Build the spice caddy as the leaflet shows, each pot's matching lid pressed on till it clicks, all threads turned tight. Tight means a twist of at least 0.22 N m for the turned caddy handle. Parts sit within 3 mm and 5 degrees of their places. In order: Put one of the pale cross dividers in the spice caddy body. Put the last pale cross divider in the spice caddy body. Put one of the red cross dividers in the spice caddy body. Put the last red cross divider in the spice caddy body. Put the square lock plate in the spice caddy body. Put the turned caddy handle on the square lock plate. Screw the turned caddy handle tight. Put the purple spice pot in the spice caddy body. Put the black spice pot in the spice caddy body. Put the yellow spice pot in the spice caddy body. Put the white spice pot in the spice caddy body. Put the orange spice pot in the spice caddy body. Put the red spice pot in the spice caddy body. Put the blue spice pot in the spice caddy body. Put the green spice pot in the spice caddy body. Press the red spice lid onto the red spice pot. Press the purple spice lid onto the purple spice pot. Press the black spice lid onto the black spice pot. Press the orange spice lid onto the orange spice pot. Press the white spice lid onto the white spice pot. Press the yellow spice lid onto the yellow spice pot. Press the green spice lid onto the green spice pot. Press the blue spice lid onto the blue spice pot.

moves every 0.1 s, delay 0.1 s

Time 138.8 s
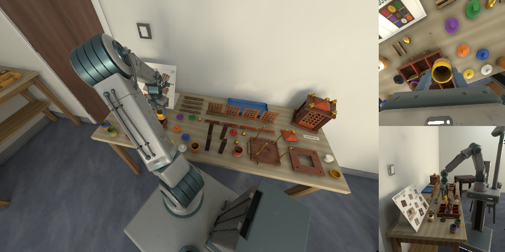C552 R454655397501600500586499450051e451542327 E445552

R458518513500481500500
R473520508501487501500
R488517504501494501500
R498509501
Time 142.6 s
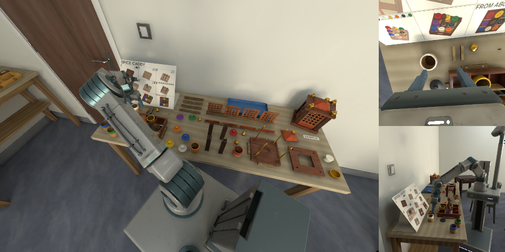C552 R410667426504599515597499477074e430574341 E445552

R486505513503500500500
R494502506
R498501502
hold
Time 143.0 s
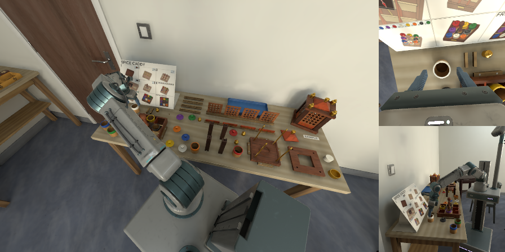C552 R402670434506598520597499477074e427583344 E445552

hold
R500508500
R500516500
R500519500
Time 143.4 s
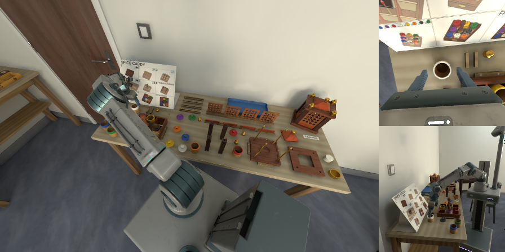C552 R401672434505598520597499477074e427583344 E445552

R500514500
R500508500
R500504500501500500460
R500502500501500500460
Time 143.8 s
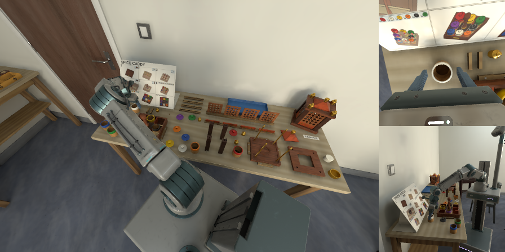C552 R401677434505598520597499477074e427586345 E445552

R500501500500500500460
R500501500499500500490
R500500500500500500490
R500500500500500500490
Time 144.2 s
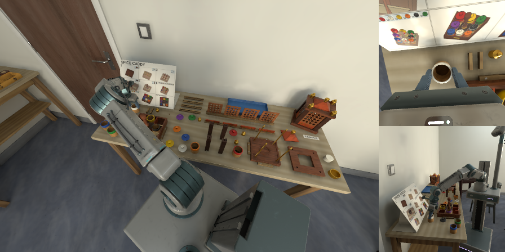C552 R401678434505598520597500477051e427587345 E445552

hold
R501500500
hold
hold
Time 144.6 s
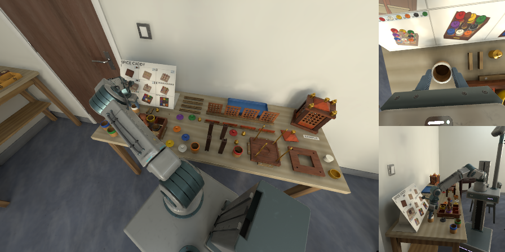C552 R401678434505598520597500477051e427586345 E445552

hold
R500493499
R499484498
R497470491
R495461481
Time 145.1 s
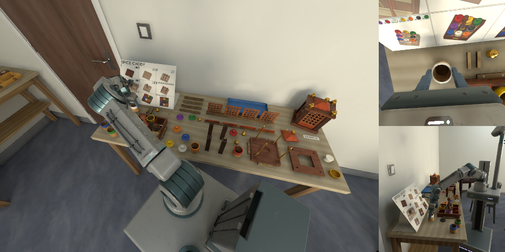C552 R401674433505598520597500477051e427585345 E445552

R493460467
R493466456e493461459
R495476448
R500483444
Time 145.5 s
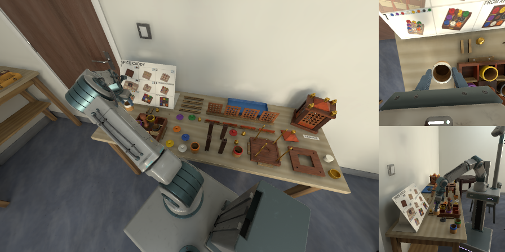C552 R399660421505598521597500477051e425570333 E445552

R508489443
R516492444
R525496447
R533498452
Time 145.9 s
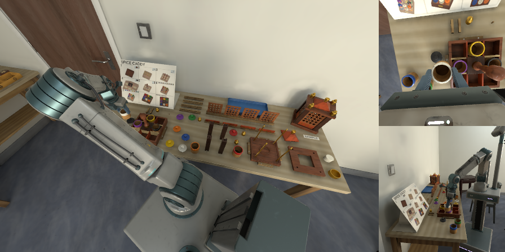C552 R401654398505598521597500477051e427554314 E445552

R541501458
R544505463
R544512470
R539518477
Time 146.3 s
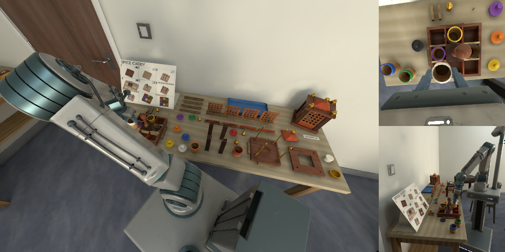C552 R419655379505598521597500477051e436541304 E445552

R526520487
R512517494
R504511498
R501504500
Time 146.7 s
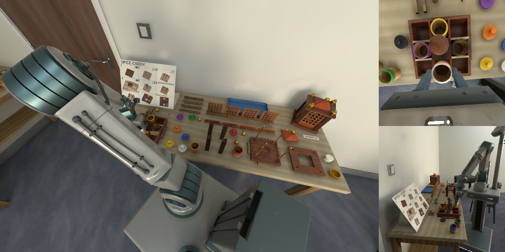C552 R428662373505598520597500477051e440539304 E445552

hold
hold
R499505500
R499510500
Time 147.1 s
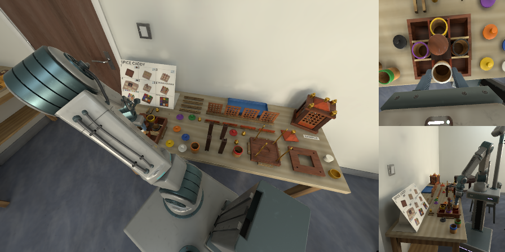C552 R428663373505598520597500477051e440539305 E445552

R500512501
R500512501
R500514500
R500517500
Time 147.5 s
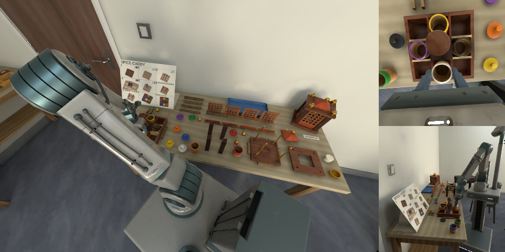C552 R428668374505598520597500477051e438542308 E445552

R500517500
R500514500
R500510500
R500506500
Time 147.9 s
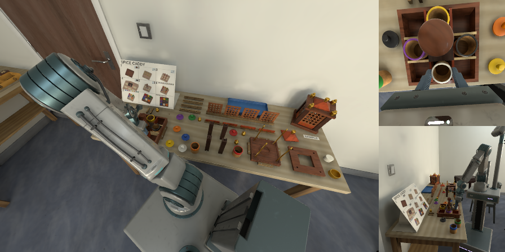C552 R428675374505598520597500477051e435545311 E445552

hold
hold
R500501500499499500512
hold
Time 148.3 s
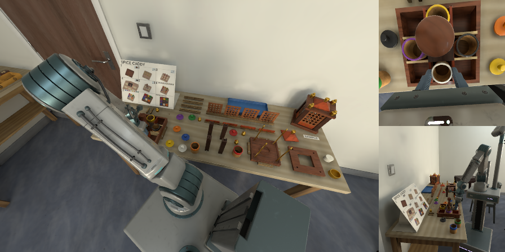C552 R428676374505598520597500477051e435546312 E445552

R500501500500500500500
hold
hold
hold
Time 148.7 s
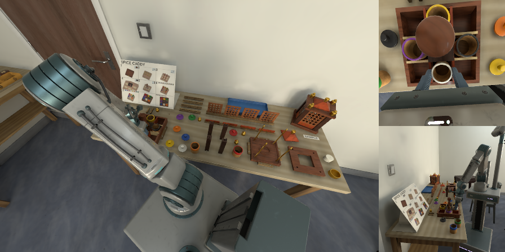C552 R428676374505598520597500477056e435546313 E445552

hold
hold
R500496500
R500490500
R503479499499499501500
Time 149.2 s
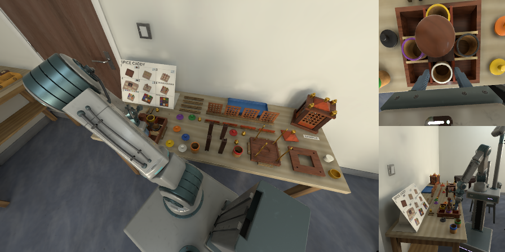C552 R428675374505598520597500477063e435545312 E445552

R508466497499497501500
R519459495498494500500
R530461491497490500500
R542471488495486500500e545473493
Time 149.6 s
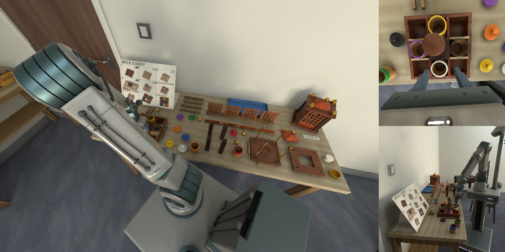C552 R432663373503598519598500482063e443537307 E445552

R550484486494484500500
R553496485494483500511
R554504485494482499500
R554509485494482499500
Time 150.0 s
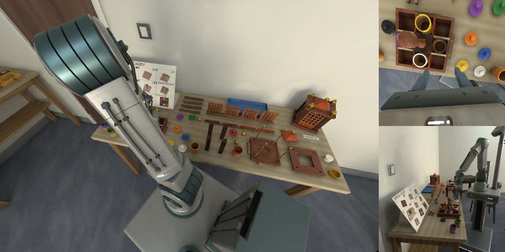C552 R451655367500599512600500503073e462528306 E445552

R553513484494482499500
R553515484494482498500
R553516485494482497500
R553516485494482497500
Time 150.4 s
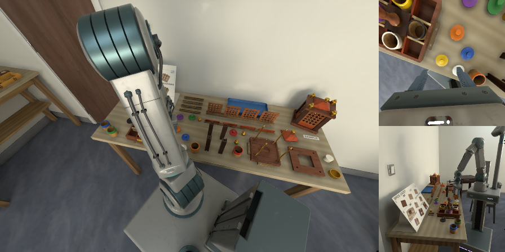C552 R473660360499600503596500529074e473527312 E445552

R553516486494483497500
R552516486495483497500
R549515487496484497500
R541512489496487497500
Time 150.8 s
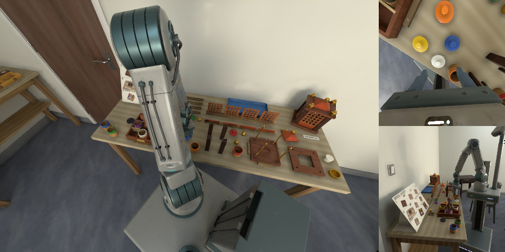C552 R492666355502600496587500549074e481529321 E445552

R528508492497491497500
R515505496499495498500
hold
hold
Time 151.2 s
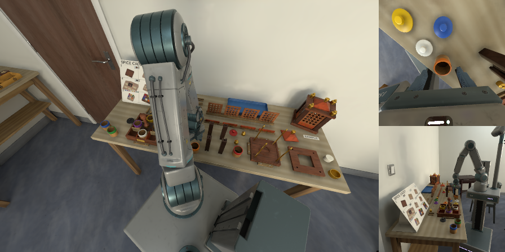C552 R507671350507599492578500563074e486531326 E445552

R500500501500500500500
hold
hold
R500508500
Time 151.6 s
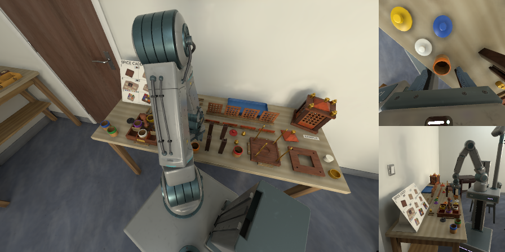C552 R508671350507599492577500563074e486531327 E445552

R500515499
R501517500
R501514500
R500508500
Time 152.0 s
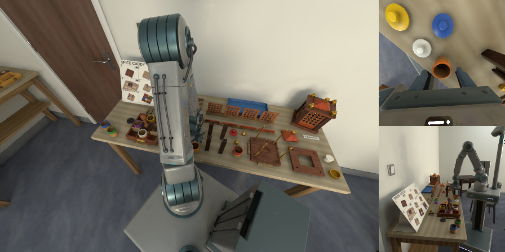C552 R508676350507599492578500563074e487534332 E445552

R499504500500500500460
R500501500500500500460
R500501500500500500460
R500501500500500500490
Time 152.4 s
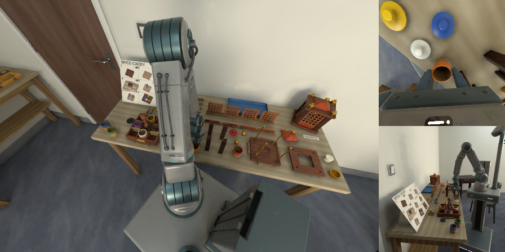C552 R508678350507599492577500563051e488535335 E445552

R500501500500500500490
R500501500500500500490
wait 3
R500494500
R500485500
R498469500
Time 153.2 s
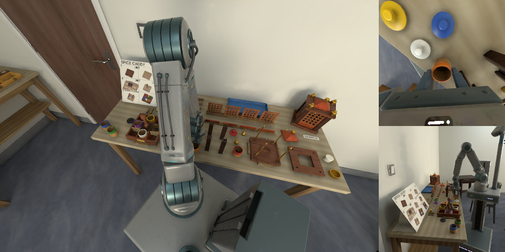C552 R508677350507599492577500563051e488535334 E445552

R495457501
R485451504
R475454507500502500500
R462465511
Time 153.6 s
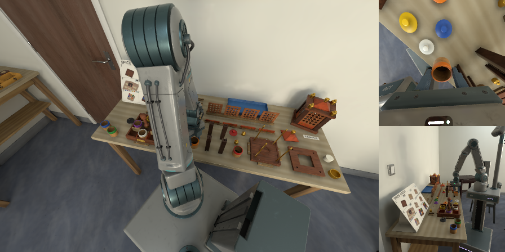C552 R506664351506599492577500563051e485526316 E445552

R452478514499503500500
R446493515499503500500
R444504516500503500500e472507511
R445511515500503500500
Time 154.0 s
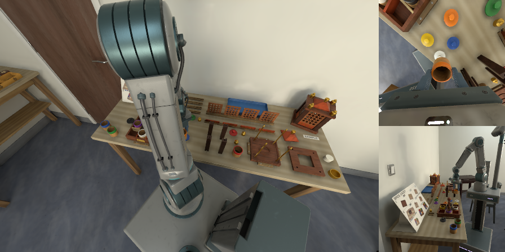C552 R487651357507599491580500560051e481524307 E445552

R445515515500503501500
R446517515500503501500
R447517516500503501500
R449516515501503500500
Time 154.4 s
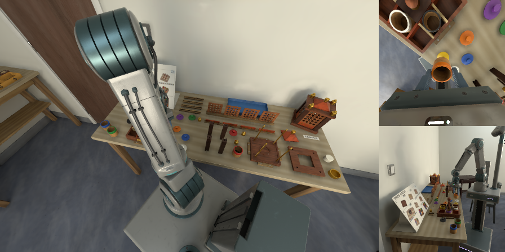C552 R464657363506599491582500557051e467529314 E445552

R453514513501503500500
R465510509500502501500
R479507506500501501500
R491503503
